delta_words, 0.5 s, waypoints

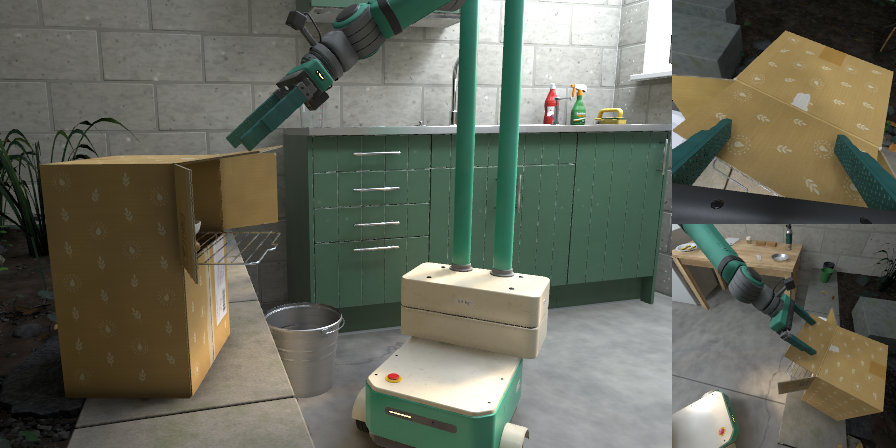R -154 17 864, -71 65 -26, -34 0 94, 128. Camera 907, 0 18 98, 100 1 0

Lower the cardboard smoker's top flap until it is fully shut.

R left 4 down 97 away 1 tipnear 3 tipleft 6
